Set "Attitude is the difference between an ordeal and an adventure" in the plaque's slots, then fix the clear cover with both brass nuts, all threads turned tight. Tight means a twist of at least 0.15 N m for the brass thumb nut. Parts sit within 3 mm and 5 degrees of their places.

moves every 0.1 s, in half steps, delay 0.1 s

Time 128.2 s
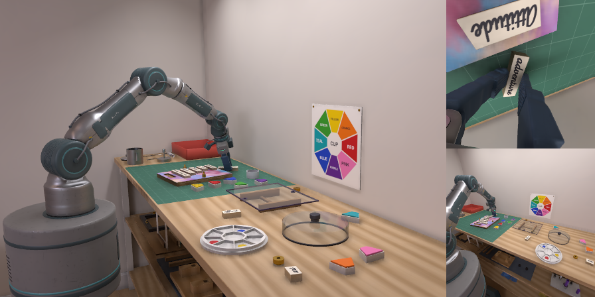C509 R503597719518590539501460592024e431496633

hold
hold
hold
R500482496
R500468496500500502500
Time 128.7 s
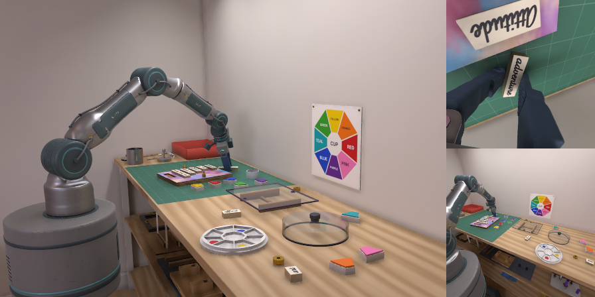C509 R502598719518590539501460592030e431496633

R498448494500498506500
R496442492498496512500
R498458490497494518500
R498486490497492520500
R496510490498494518500
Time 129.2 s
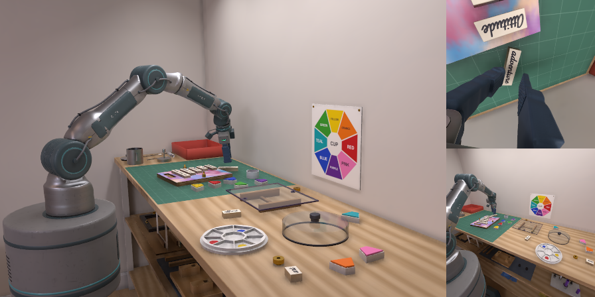C509 R502587718510592539502461592030e431495631

R496512494500496512500
hold
R498500498
hold
hold
